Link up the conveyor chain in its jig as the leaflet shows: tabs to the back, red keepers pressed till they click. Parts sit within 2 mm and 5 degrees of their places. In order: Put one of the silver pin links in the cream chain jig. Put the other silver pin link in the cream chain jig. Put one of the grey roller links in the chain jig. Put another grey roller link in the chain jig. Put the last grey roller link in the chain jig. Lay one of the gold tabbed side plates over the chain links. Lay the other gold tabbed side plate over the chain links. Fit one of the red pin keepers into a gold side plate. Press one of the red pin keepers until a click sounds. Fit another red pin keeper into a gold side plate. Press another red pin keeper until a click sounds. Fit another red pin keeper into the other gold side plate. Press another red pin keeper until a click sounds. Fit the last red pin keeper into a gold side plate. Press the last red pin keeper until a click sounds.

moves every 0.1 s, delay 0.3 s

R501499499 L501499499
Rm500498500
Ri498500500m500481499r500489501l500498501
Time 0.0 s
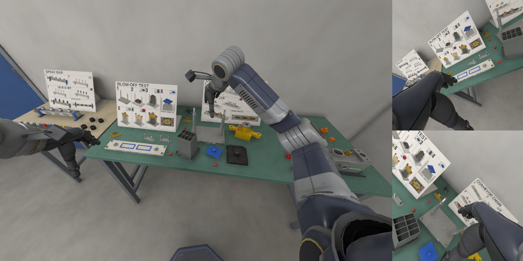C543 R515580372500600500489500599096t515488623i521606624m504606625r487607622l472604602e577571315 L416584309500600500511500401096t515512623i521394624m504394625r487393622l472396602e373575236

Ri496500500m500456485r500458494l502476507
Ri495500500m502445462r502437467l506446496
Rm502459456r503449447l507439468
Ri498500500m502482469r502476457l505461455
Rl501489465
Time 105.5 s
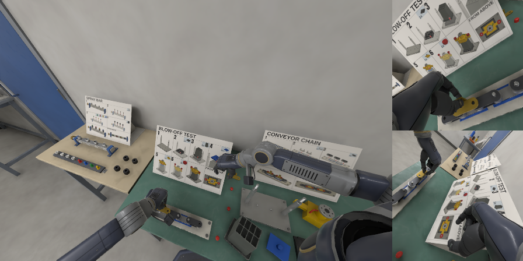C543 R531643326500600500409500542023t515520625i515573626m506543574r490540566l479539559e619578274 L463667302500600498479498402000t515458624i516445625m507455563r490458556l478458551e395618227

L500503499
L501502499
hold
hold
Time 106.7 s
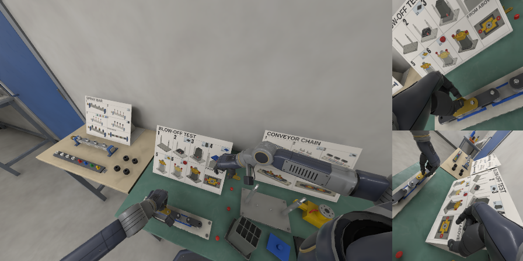C543 R531643326500600500409500542023t515520625i515573626m506543574r490540566l479539559e619578274 L463671302500600498479498402000t515459624i516444625m507455563r490458556l478458551e395618227

Li499497500m500501507r500501503
Lm500501505r500501507l501502506
R503495493 L499493499l500501503
R508490485 L499482499m500501504
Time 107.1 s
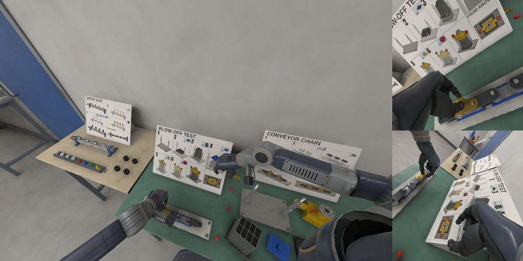C543 R531643326500600500409500542023t515520625i515573626m506543574r490540566l479539559e619578274 L463671302500600498479498402001t514463624i516440625m507455563r490458557l478459551e395618227

R517483479 L497474504r500500502l500500502
R526478475e513483463 L493470513500499500500r500500502
R534482487 L487476525500497500500m499500502r500500502
R538491509 L482487536500494500500m499499502l501500502
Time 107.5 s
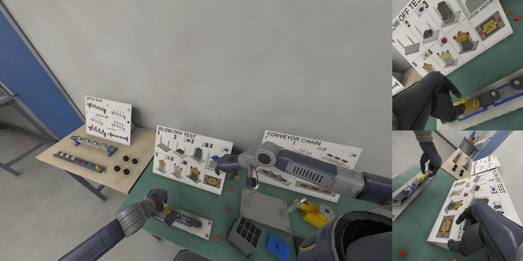C543 R533641323500600500409500542023t515520625i515573626m506543574r490540566l479539559e620577270 L462667302500600498479498402005t515468624i515438625m507457569r490460563l478460556e395618227

R534507526499499500500 L478496542500491500500
R525522534 L477500544501488500500
R517532535e493518520 L479501541502486500500
R512537532 L481500536502485501500
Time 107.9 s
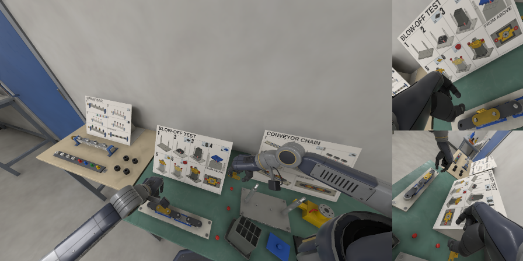C543 R547634320500600501409500542023t515520625i515573626m506543574r490540566l479539559e625573257 L457657313500600498483498401005t515468624i515438625m506457573r490460566l478460558e396620235

R509539529 L484500528502488501500
R506541527 L488500520502492500500
R505539526e484523523 L492499511501495500500
R504536524e484518522
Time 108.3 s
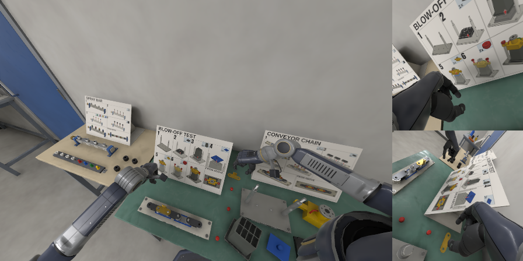C543 R556647335500600499409500541023t515520625i515573626m506543574r490540566l479539559e622581262 L448658330501600498503498400005t515468624i515438625m506457574r490460566l479460559e401623243

R502529519 L499500500
R501521513
R501512507
hold
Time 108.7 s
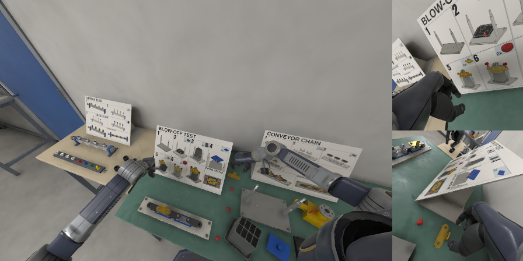C543 R558665347500600499409500541023t515520625i515573626m506543574r490540566l479539559e615592272 L445658337501600499511499401005t515468624i515438625m506457574r490460566l479460559e402623247

hold
hold
hold
hold
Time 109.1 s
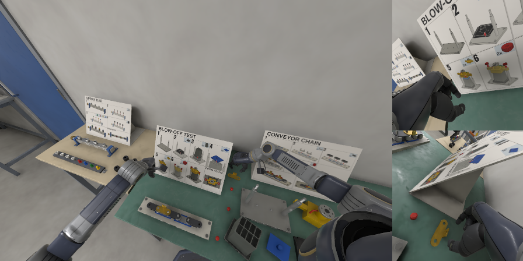C543 R559671351500600500409500541023t515520625i515573626m506543574r490540566l479539559e611596275 L445658337500600500511499401005t515468624i515438625m506457574r490460566l479460559e402623247

R500498500
hold
hold
R499500499
R498505497
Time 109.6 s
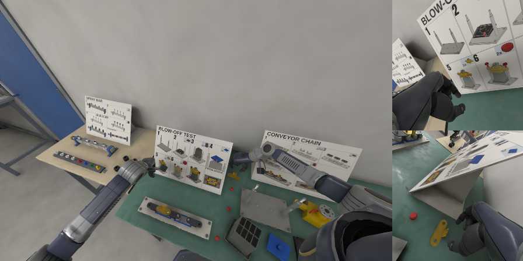C543 R559671351500600500409500541023t515520625i515573626m506543574r490540566l479539559e612596275 L445658337500600500511499401005t515468624i515438625m506457574r490460566l479460559e402623247

R497510495
R498515495
R498517496
R498514497
R499509497
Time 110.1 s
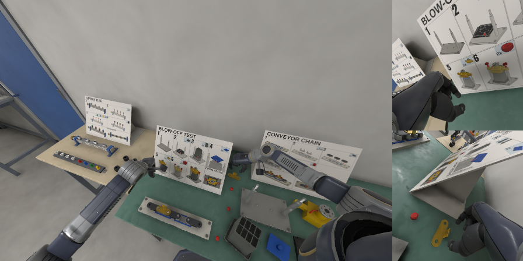C543 R558673350500600500409500541023t515520625i515573626m506543574r490540566l479539559e611597275 L445658337500600500511500401005t515468624i515438625m506457574r490460566l479460559e402623247

R500504498
hold
hold
R499499499
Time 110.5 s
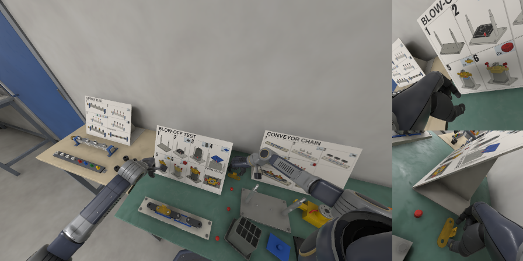C543 R558679349500600500409500541023t515520625i515573626m506543574r490540566l479539559e609601274 L445658337500600500511500401005t515468624i515438625m506457574r490460566l479460559e402623247

Rt500505500i500494500
hold
Rt500506500i500494500
Rt500505500i500493500
Rt500505500i500494500
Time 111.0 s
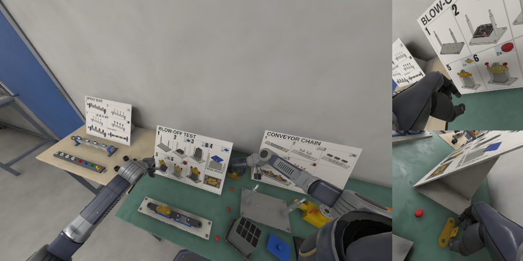C543 R558680349500600500409500541019t515523625i515571626m506543574r490540566l479539559e609601274 L445658337500600500511500401005t515468624i515438625m506457574r490460566l479460559e402623247

Rt500505500i501493500
Rt500503500
Rt500505498i501493498
Rt500510497i501489496m500500497r500500498l500500498
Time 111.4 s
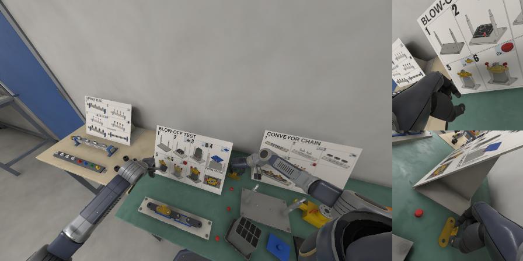C543 R558680349500600500409500541010t515528625i515564626m506543574r490540566l479539559e609601274 L445658337500600500511500401005t515468624i515438625m506457574r490460566l479460559e402623247

Rt501514496i502486495r500500497
Rt501514496i502488496m500500497l501500497
Rt502515496i502487496m500500497r500500497l501501497
Rm500500497r500500497
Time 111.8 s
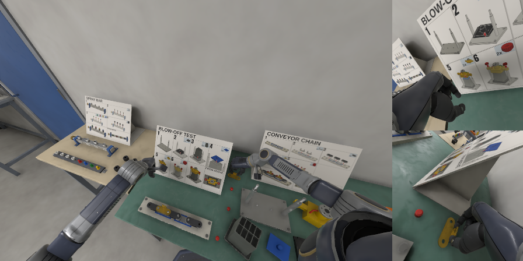C543 R558680349500600500409500541009t515529625i515561626m506544573r490540565l479539559e609601274 L445658337500600500511500401005t515468624i515438625m506457574r490460566l479460559e402623247

Rm500500497l500500498
Rm500500497r500500497l500500498
hold
Rm500500497r500501497l500501498
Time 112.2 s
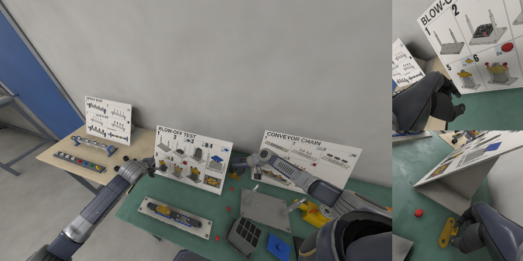C543 R558680349500600500409500541008t515529624i515561626m507544569r490540561l479540555e609601274 L445658337500600500511500401005t515468624i515438625m506457574r490460566l479460559e402623247

hold
Rm500500497l500501498
hold
Rm500501498r500501499l500501499
R500497499e502495504
R501487499
R505475498499499500500r499501499
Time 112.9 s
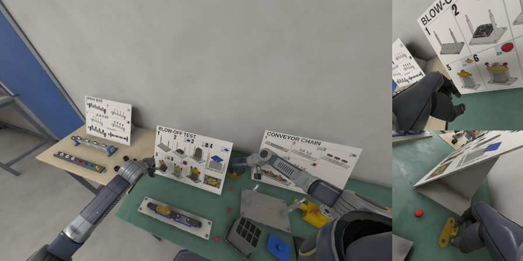C543 R558680349500600500409500541008t515529625i515561626m507544564r490541557l478541551e609601274 L445658337500600500511500401005t515468624i515438625m506457574r490460566l479460559e402623247

R516465496497497500500
R524460492494495501500
R515460483493495502500e512477496
R499463473494495501500e513477492
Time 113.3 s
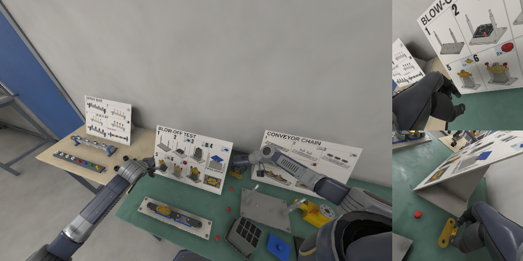C543 R560672349500600499408501540009t515529624i515561626m507545563r490542556l478542551e611597274 L445658337500600500511499401005t515468624i515438625m506457574r490460566l479460559e402623247

R481471467496497500500e511483488
R469479464e509488486
R463483463e507490488
R462486464e505492492
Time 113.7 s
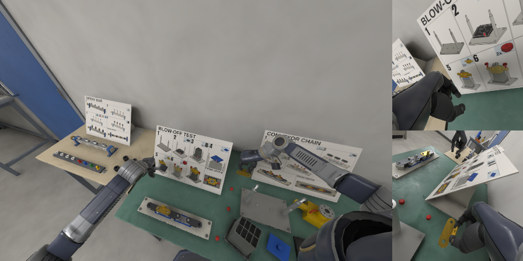C543 R563656340499600490406503533009t515529624i515561626m507545563r490542556l478542551e617588271 L445658337500600499511499401005t515468624i515438625m506457574r490460566l479460559e402623247

R461490466e503492498
R459495466e501493504
R458503469e496500512
R456510472e492506519
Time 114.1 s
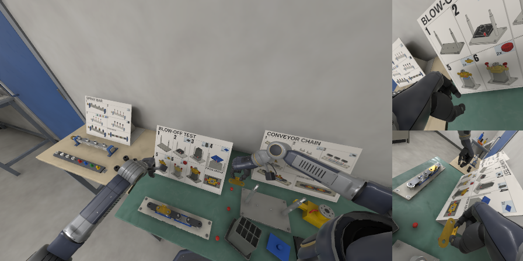C543 R547649325499599490406503533009t515529624i515561626m507545563r490542556l478542551e621583265 L445658337500600500511500401005t515468624i515438625m506457574r490460566l479460559e402623248

R454513475
R453512477
R452512479
R452512479
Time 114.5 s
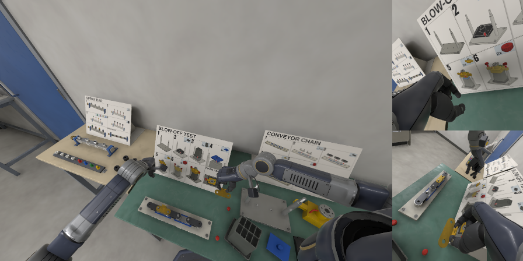C543 R529652312499599489406503533009t515529624i515561626m507545563r490542556l478542551e619582270 L445658337500600500511499401005t515468624i515438625m506457574r490460566l479460559e402623248

R453511479
R453511480
R456511482
R461511483
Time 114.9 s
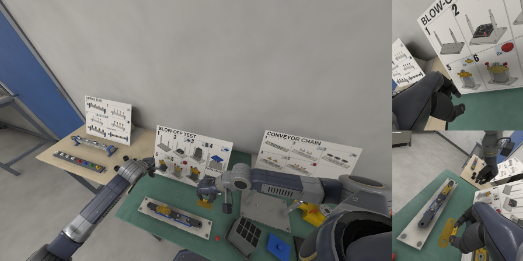C543 R508657302499599489406503533009t515529624i515561626m507545563r490542556l478542551e610592282 L445658337500600500511499401005t515468624i515438625m506457574r490460566l479460559e403623248

R472513487
R484514493
R494509497
hold
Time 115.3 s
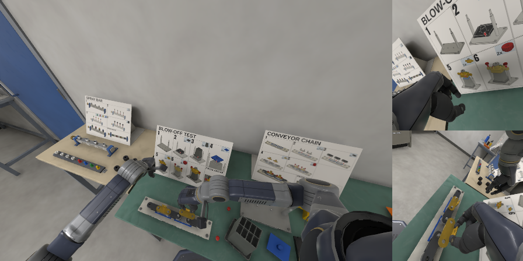C543 R489663295499599489406503533009t515529624i515561626m507545563r490542556l478542551e594607288 L445658337500600500511499401005t515468624i515438625m506457574r490460566l479460559e403623248

hold
hold
R500501498503499501500
R500503498505498501500
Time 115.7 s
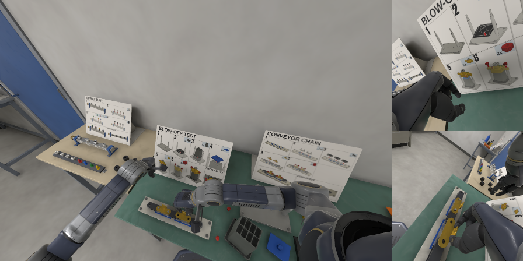C543 R486666294499599489406503533009t515529624i515561626m507545563r490542556l478542551e590612288 L445658337500600500511500401005t515468624i515438625m506457574r490460566l479460559e403623248

R500503498504498501500
R501503499
R501503499
R500503499
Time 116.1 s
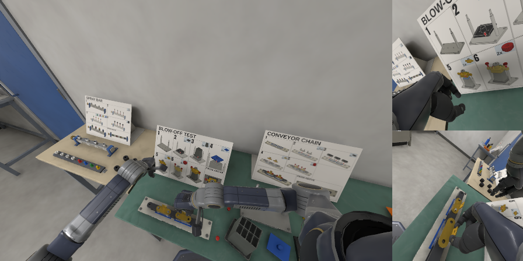C543 R486667294498600494405500532009t515529624i515561626m507545563r490542556l478542551e590612287 L445658337501600500511499401005t515468624i515438625m506457574r490460566l479460559e403623248

R500503499
R500502499
R501501499
hold
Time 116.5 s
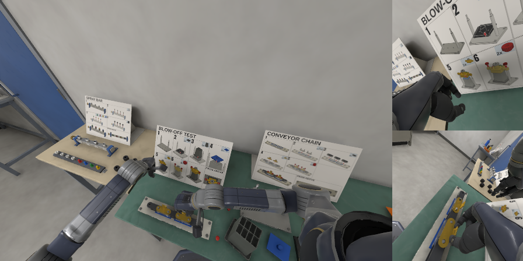C543 R486668294498600494405500531009t515529624i515561626m507545563r490542556l478542551e591613286 L445658337501600500511499401005t515468624i515438625m506457574r490460566l479460559e403623248

hold
hold
hold
hold
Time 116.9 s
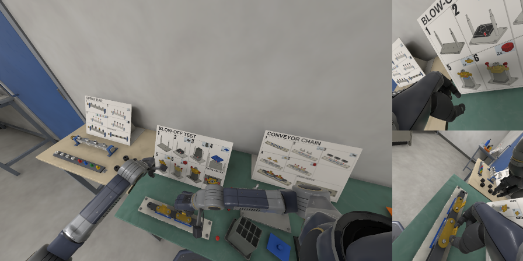C543 R487669294498600494405500531008t515530624i515561626m507545563r490542556l478542551e591613286 L445658337501600500511500401005t515468624i515438625m506457574r490460566l479460559e403623248

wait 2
R501502499
R501504499t501511497i502490497r500501500
Rt500504499i500496499r500501500
R500501498t500499500i500501500r500499500
Rt500498500i500502500r500499500
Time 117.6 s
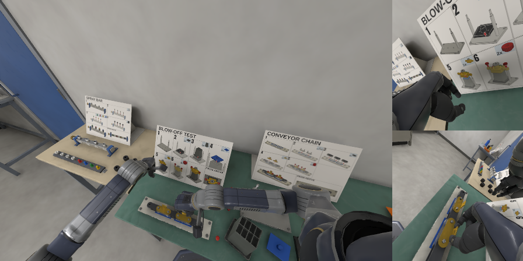C543 R487669294498600494405500531008t515530624i515561626m507545563r490542556l478542551e591613286 L445658337501600500511500401005t515468624i515438625m506457574r490460566l479460559e403623248

Rt500497500i500503500
Rt500496500i499504500
Rt500494500i499507500m500499505r500500503l500499501
Rt500497500m500499504r500499504l501498505
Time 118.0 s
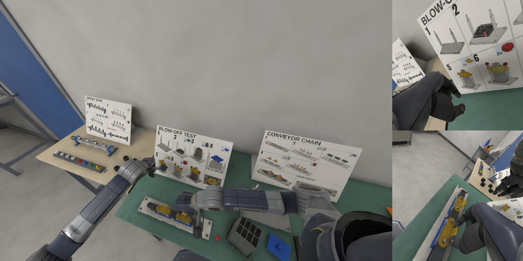C543 R487670294498600494405500531011t515528625i515563626m507545563r490542556l478542551e591613285 L445658337501600500511500401005t515468624i515438625m506457574r490460566l479460559e403623248

Rm500499507r500499507l500499504
R501498499l500499503
R501490499i501500500m499501504r500499504l500500502
R501481500m499500502r500500502
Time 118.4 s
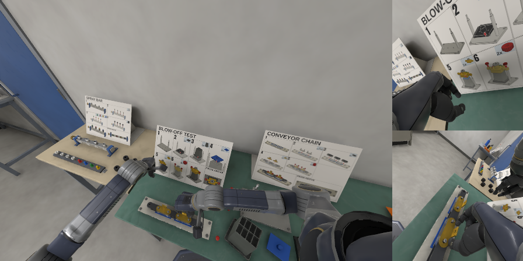C543 R487670294498600494405500531019t515523625i514570626m507544566r490541559l478540553e591613285 L445658337501600500511500401005t515468624i515438625m506457574r490460566l479460559e403623248

R504476500m500500502r500500502l501500502
R508476501m500500502
R511488502m500500502l500500502
R512502502m500500502
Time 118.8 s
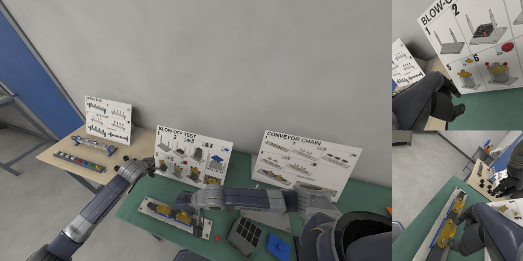C543 R487666294498600494405500531020t515523625i515571626m506544571r490540564l478540557e591612286 L445658337501600500511500401005t515468624i515438625m506457574r490460566l479460559e403623248

R509505501
hold
hold
hold
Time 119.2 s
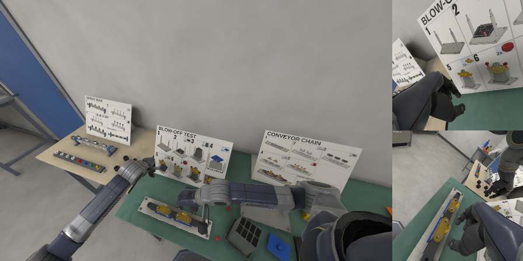C543 R491661295498600494405500531019t515523625i515571626m506543573r490540566l478540559e595608286 L445658337501600500511500401005t515468624i515438625m506457574r490460566l479460559e403623248

Rl501499501
R500500499
Rt500497501i500505501m500500505
Rt500486502i502514502m499505523
Rt500474500i502525500m497528543
Rt500470498i506526498m498548544
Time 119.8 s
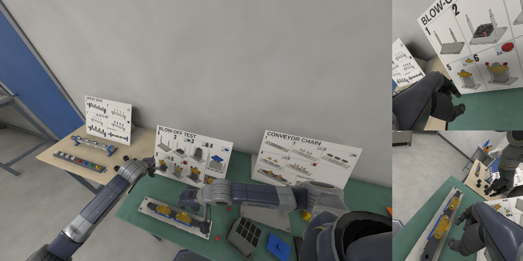C543 R492662295498600494405500531019t515523625i515571626m506543574r490540566l479539560e596608286 L445658337501600500511500401005t515468624i515438625m506457574r490460566l479460559e403623248

Rt500478497i506519497m500550527
Ri506510498m503537508
Ri503504499m502520500
hold
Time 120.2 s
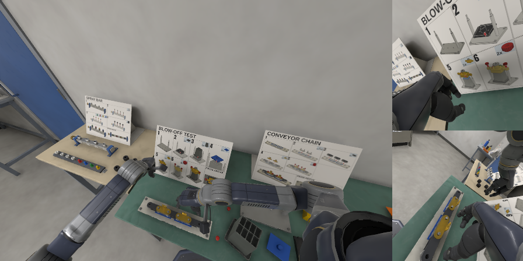C543 R492662295498600494405500531079t515495625i520599626m503578623r490540566l479539560e596608286 L445658337501600500511500401005t515468624i515438625m506457574r490460566l479460559e403623248

B499501499
B496505492
B490514478
B483525462
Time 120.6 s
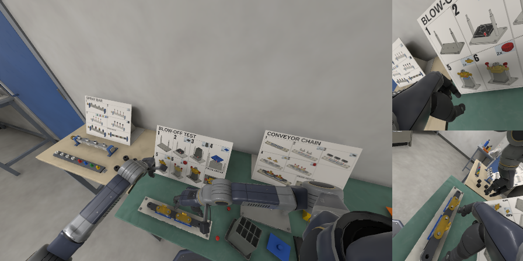C543 R492662295498600494405500531096t515488623i524605625m506605626r490540566l479539560e596608286 L445658337500600500511500401005t515468624i515438625m506457574r490460566l479460559e403623248

B476533448
R496499495 B472540439
B470544434
B470545432
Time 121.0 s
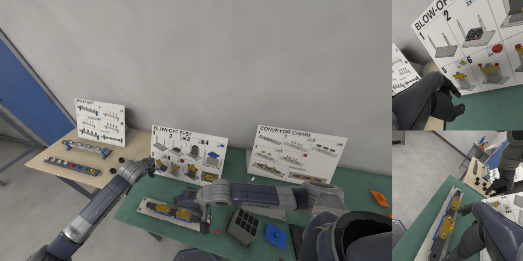C543 R491662294498600494405500531096t515488623i524606624m506606625r490540566l479539560e595608288 L444658336500600499511499401005t515468624i515438625m506457574r490460566l479460559e402623245

B472542434
B474538441
B478531451
B484523465
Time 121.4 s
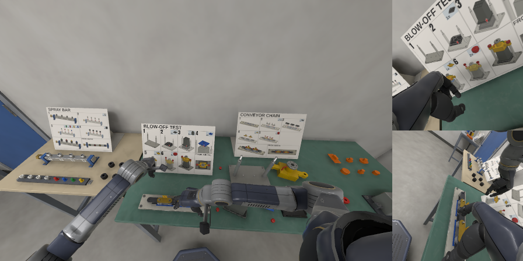C543 R492662296498600495405500531096t515488623i524606624m506606625r490540566l479539560e596608291 L445657337501600500511500401005t515468624i515438625m506457574r490460566l479460559e404623248

B491513480
hold
hold
hold
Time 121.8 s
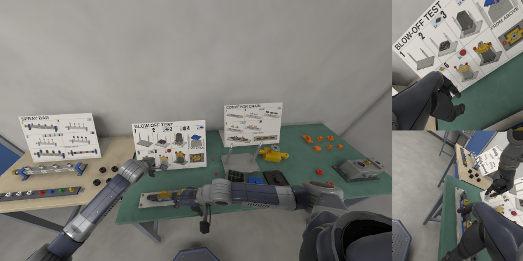C543 R492662296498600495405500531096t515488623i524606624m506606625r490540566l479539560e597608289 L445658338501600500511500401005t515468624i515438625m506457574r490460566l479460559e404623249

hold
hold
hold
hold
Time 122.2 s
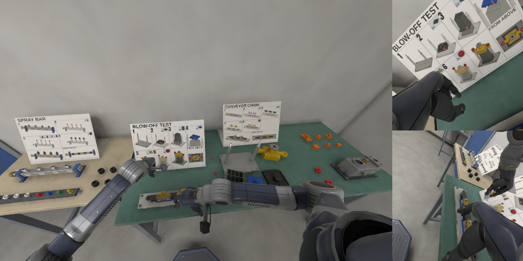C543 R492662295498600494405500531096t515488623i524606624m506606625r490540566l479539560e595608285 L445658337500600499511499401005t515468624i515438625m506457574r490460566l479460559e402623247

hold
hold
hold
R511495497t500512501i500493501m500493500
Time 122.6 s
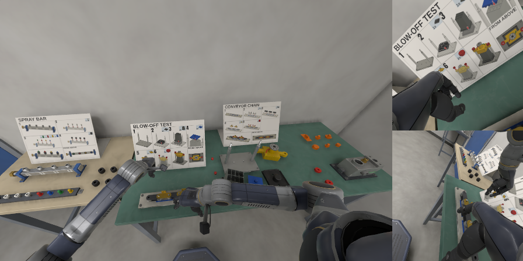C543 R492662295498600494405500531096t515488623i524606624m506606625r490540566l479539560e596608286 L445658337501600500511500401005t515468624i515438625m506457574r490460566l479460559e403623248

R524490494501499500500t500516501i500488501m500488500
R536485493501497500500t500515501i500487501m500488500
R544482492500496500500t500512500i500489500m500488500
R548481492500497499500t500513500i500489500m500488500
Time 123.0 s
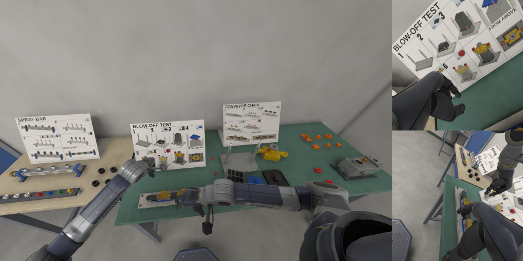C543 R495660294498600494405500531092t515494624i524601625m506602625r490540566l479539560e598607285 L445658337501600500511499401005t515468624i515438625m506457574r490460566l479460559e403623247

R550483493501497499500t500513500i500490500m500488500
R550486495500496500500t500512500i500490500m500488500
R551489498500496500500t500510500i500489500m500488500
R550493503501497499500t500509500i500488500m500488500e513447468 Le500500501
